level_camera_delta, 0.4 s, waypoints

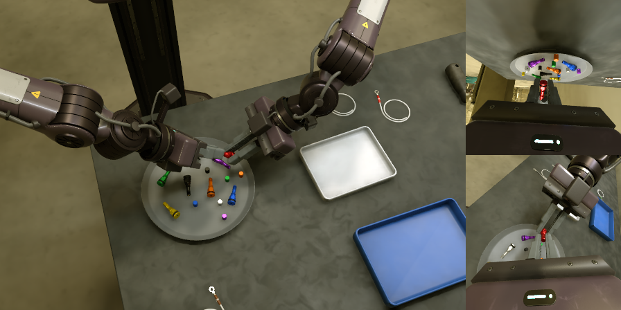R -28 728 408, 70 68 24, 65 -46 -61, 9. L 8 756 420, -73 64 -24, 32 0 -95, 15. Base. Camera 824, 1 88 48, 100 -1 0

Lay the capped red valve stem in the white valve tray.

R500500500576574525491 L500500500500500500486 B500500500
